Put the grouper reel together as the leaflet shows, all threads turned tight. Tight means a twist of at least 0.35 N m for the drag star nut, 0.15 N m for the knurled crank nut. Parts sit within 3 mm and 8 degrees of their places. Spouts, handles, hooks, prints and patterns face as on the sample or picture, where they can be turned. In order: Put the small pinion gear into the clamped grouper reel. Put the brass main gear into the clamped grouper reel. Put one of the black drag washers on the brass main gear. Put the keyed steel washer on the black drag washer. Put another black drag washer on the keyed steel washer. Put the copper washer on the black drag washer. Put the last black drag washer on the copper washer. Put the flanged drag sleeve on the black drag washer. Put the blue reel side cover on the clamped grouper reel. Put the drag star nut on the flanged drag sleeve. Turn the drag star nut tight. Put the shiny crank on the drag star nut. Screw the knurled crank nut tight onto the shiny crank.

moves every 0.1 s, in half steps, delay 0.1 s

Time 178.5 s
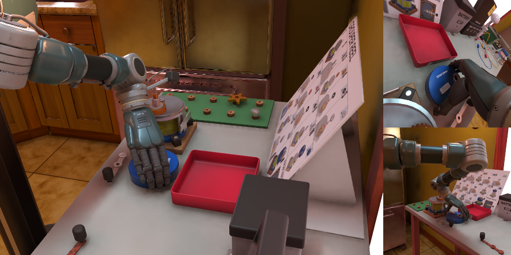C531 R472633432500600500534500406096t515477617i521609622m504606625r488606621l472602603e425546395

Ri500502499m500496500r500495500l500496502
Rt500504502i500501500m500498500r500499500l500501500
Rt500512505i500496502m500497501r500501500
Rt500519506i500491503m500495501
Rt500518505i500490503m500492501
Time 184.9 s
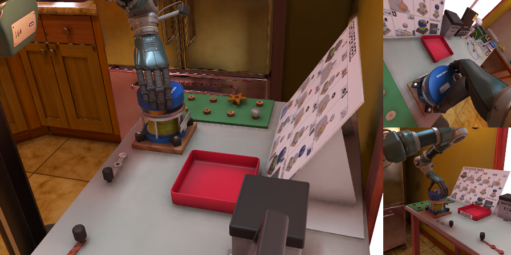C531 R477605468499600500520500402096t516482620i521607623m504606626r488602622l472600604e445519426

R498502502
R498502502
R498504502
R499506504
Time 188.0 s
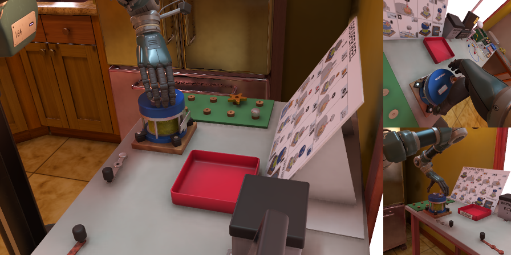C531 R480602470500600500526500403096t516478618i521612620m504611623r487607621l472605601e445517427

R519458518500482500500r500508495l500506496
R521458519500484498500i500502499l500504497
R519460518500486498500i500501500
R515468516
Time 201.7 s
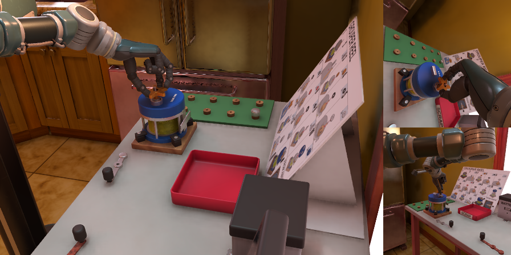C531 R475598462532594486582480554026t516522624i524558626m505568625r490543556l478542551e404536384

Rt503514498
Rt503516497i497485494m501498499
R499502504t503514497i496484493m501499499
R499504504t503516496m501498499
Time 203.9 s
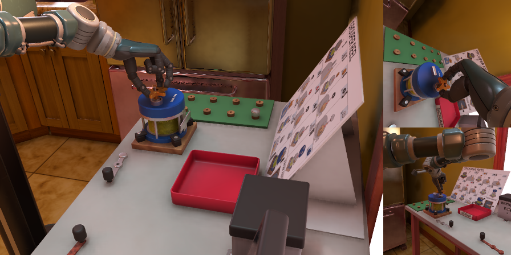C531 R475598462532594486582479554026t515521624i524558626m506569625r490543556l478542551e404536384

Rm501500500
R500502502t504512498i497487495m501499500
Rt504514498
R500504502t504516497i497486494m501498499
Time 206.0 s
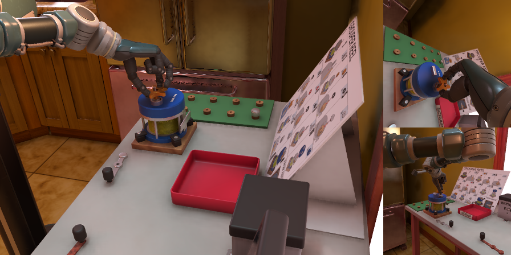C531 R475598462532594486582479554026t515521624i525557626m506569625r490543556l478542551e404536384

hold
hold
Ri496486494
hold
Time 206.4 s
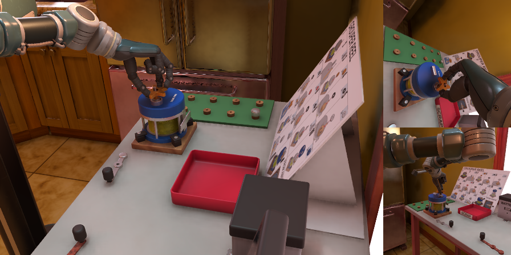C531 R475598462532594486582480554026t516521624i525557626m506568625r490543556l478542551e404536384

Ri497487495
Rt504516497i497486495m501498500
R500498502
Ri496484493
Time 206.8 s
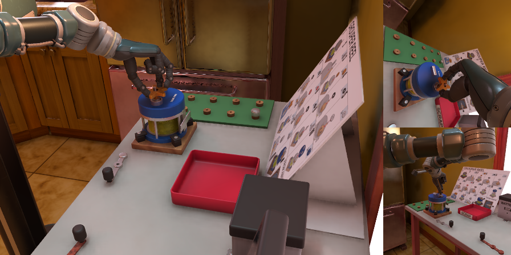C531 R475598462532594486582480554026t516521624i525557626m506568625r490543556l478542551e404536384

R500500502t503513497i496486494m500499499
R500502502t503510498i497489496m500501500
R502502502t503511498
R502502502t503513497i497488495m501500500
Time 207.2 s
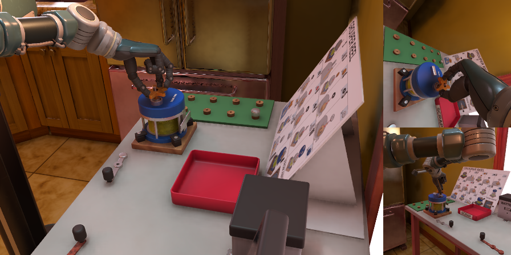C531 R475598462532594486582480554026t516521624i525557626m506568625r490543556l478542551e404536384

R499502504t503515497i496486494
R500500502t503517497i496485494m501499500
R500500502i497487495
hold
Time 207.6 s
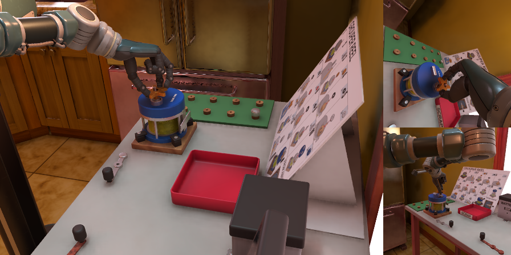C531 R475598462532594486582480554026t515521624i524557626m506568625r490543556l478542551e404536384

Rm500498499
Ri496485494m500498499
hold
hold
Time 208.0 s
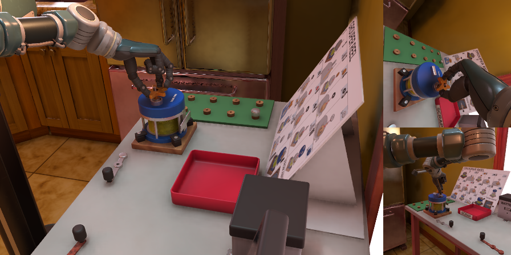C531 R475598462532594486582480554026t515521624i525556626m506568625r490543556l478542551e404536384

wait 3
R500502502
hold
R500502500
R502504500
R502504502
R500500502
R500502502
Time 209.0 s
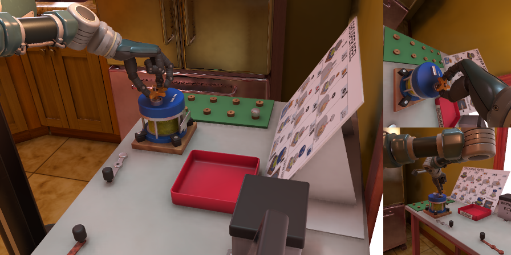C531 R475598462532594486582480554026t515521624i525556626m506568625r490543556l478542551e404536384

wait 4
R502502502
hold
R500500502
R500502502
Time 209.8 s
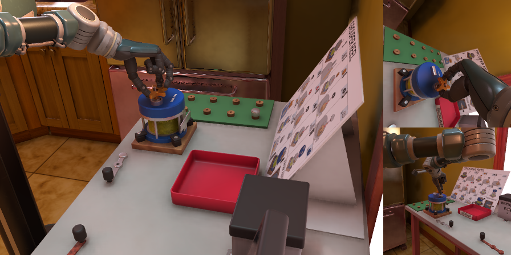C531 R475598462532594486582480554026t515521624i525556626m506568625r490543556l478542551e404536384

hold
R500504502
R498504502
R500500502
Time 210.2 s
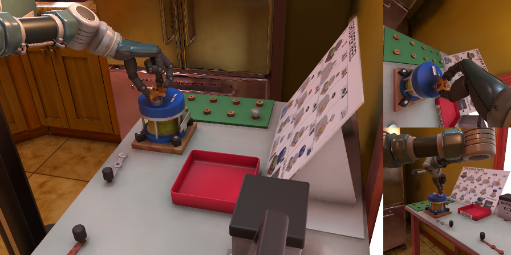C531 R475598462532594486582480554026t515521624i525556626m506568625r490543556l478542551e404536384

R500502502
hold
R498502502t505517496i496486494m501500500
hold
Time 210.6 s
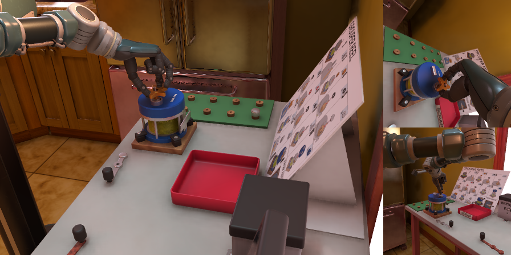C531 R475598462532594486582480554026t515521624i525556626m506568625r490543556l478542551e404536384

hold
hold
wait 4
R498504502
hold
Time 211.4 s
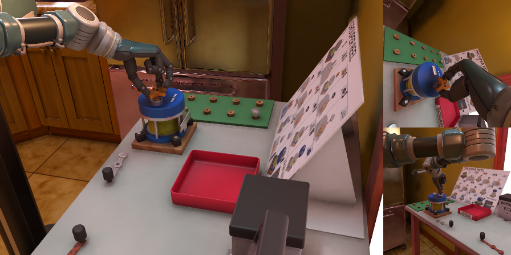C531 R475598462532594486582480554026t515522624i525557626m507568625r490543556l478542551e404536384

R498504500
R500504500
R498500502
R500502502
Rt505515497m500498500
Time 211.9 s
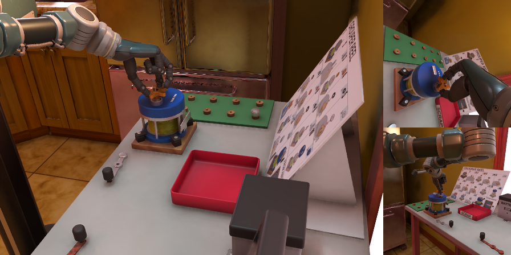C531 R475598462532594486582480554026t515522624i525557626m507569625r490543556l478542551e404537384

hold
hold
hold
hold
hold
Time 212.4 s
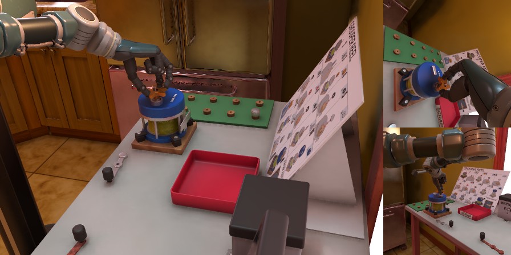C531 R475598462533594486582479554025t515522624i525557626m506568625r490543556l478542551e404536384

R500502502
hold
R500504502
R499504504
hold
R497504503
R498506502
R500506500
R498498502
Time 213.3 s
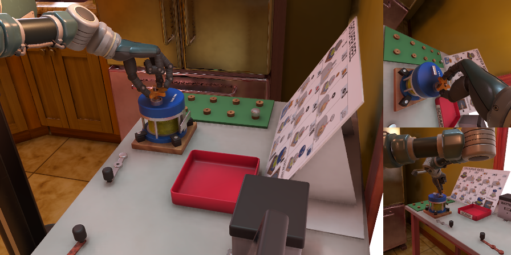C531 R475598462533594486582479554025t515522624i525557626m506568625r490543556l478542551e404537384

hold
R499500504
hold
hold
hold
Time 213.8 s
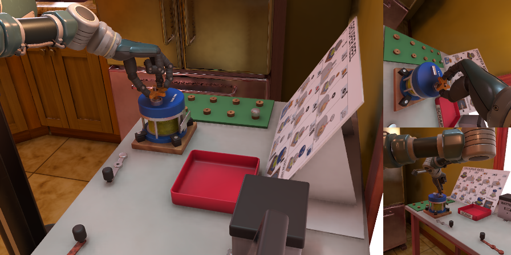C531 R475598462532594486582480554026t516522624i525557626m506568625r490543556l478542551e404536384

R497500503
R497498503
R495498503
R495498505t505510498i497489496m500501500
hold
R497498503t504510498
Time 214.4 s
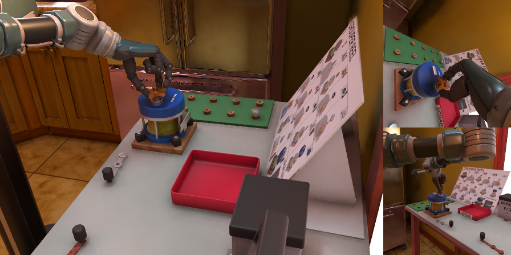C531 R474597462532594486582480554026t516522624i525557626m506568625r490543556l478542551e404537384

R498500502i497487495
hold
R497500503
R497500503
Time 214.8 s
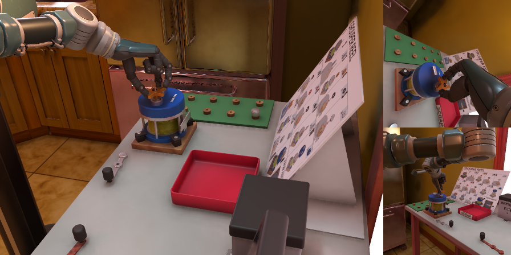C531 R474598462532594486582480554027t517521624i525557626m506569625r490543556l478542551e404537384

R498500502
R500500502
R499500504
Rt502511498i496487495m501500500
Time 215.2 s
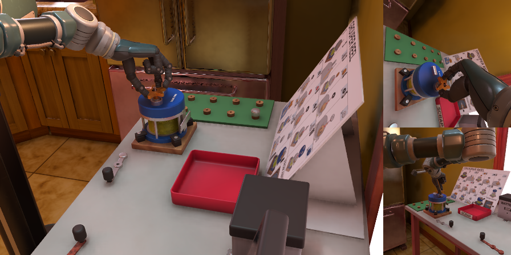C531 R474598462532594486582480554027t517521624i525557626m506569625r490543556l478542551e404537384

R497500503
hold
R498502502
R498504502i497488496
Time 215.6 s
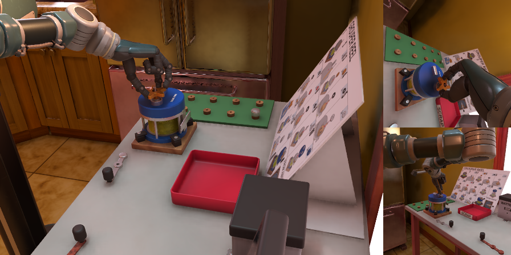C531 R474598462532594486582479554027t516521624i525557626m506569625r490543556l478542551e404537384

R498506502
R497506503
R497506503
R497506503i496486494m500498499
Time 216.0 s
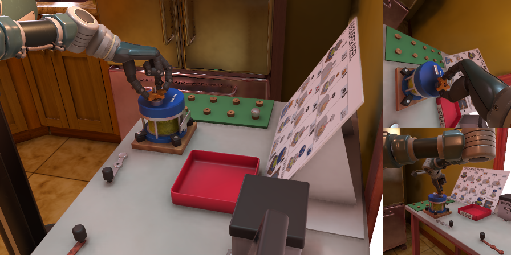C531 R474599462533594486582479554027t515521624i525557626m506569625r490543556l478542551e404538384

R497498503t504513498m500497499
Rt505514497m500496499
hold
R498498502t505515497
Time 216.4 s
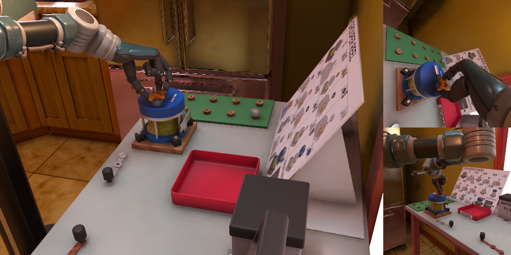C531 R474599462532594486582480554026t515522624i524557626m506569625r490543556l478542551e404538384

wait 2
R500498502500504500500
R500498502500516500500
R502500502500530498500
R501500504500536498500
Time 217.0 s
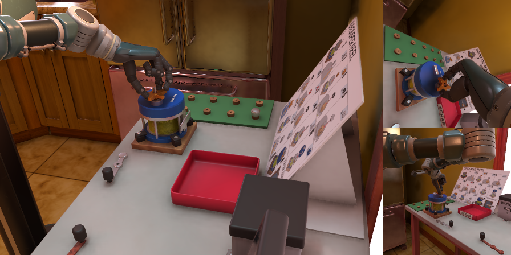C531 R474599462531594484586480547026t515522624i524557626m506569626r490543556l478542551e408538385

R501498504500538500500t504510498i498489495m501499499
R501498504500538500500i498489496
R501498504498538500500t504512498i497487495m501498499
R501498504498538498500t505514497i497485494m500497499
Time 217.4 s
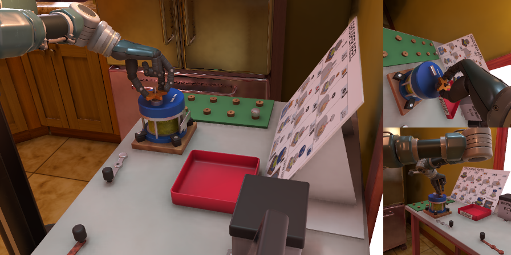C531 R475599462525594476595480522027t515521624i524557626m506569625r490543556l478542551e419538392

R501498504500538498500t505516497m500496499e551494538
R502498502500538500500i496485494
R501500504500538500500t506515497m500496498
R501500504500538500500i496486494
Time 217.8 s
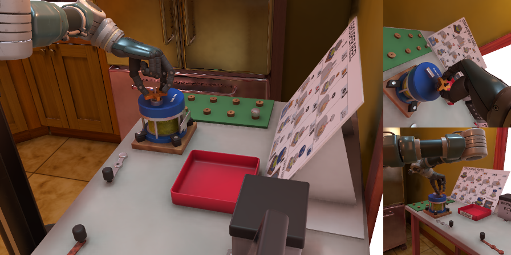C531 R475599462518594470598480495025t514522624i525557626m506566624r490543556l478542551e430537400

R502500502500536500500e537494539
R502498502500522500500
R499498504498508500500
hold
